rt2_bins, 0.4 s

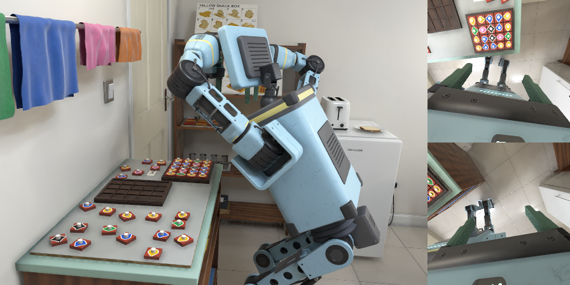R 311 -301 1133, 0 0 -100, 0 -100 0, 110. L 364 34 1183, 0 0 -100, 0 -100 0, 110. Base. Camera -236 1336 1392, 40 -88 -27, -91 -42 3

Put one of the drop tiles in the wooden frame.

0 128 128 128 128 128 128 0 128 128 128 128 128 128 0 133 119 124
